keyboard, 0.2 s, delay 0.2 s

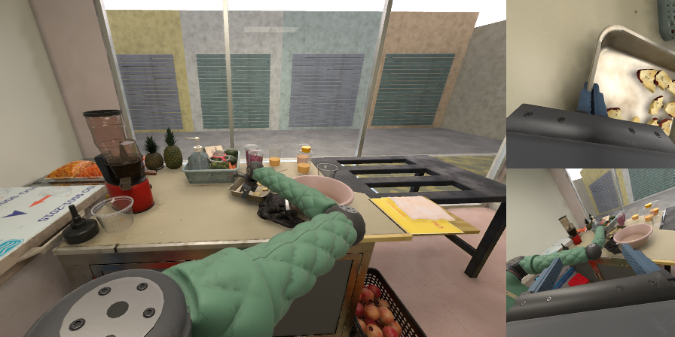R 550 175 237, -68 7 73, 73 21 65, 110. L -55 566 979, -30 89 35, 39 -22 90, 3. Camera 1392, 0 38 92, 100 1 0

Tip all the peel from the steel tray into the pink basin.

L> r14 x3
